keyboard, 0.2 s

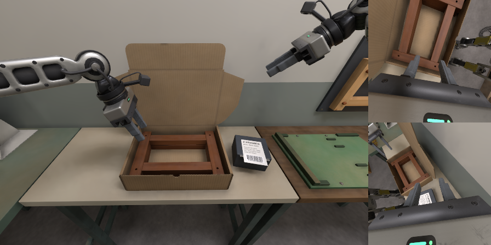R 273 143 464, -66 71 26, 36 0 93, 46. L -132 290 342, 33 94 5, 10 2 -100, 49. Base. Head 0 37. Camera 1348, 0 61 80, 100 0 0

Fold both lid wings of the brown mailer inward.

L> a47 r27 w13 i1 q2 l5
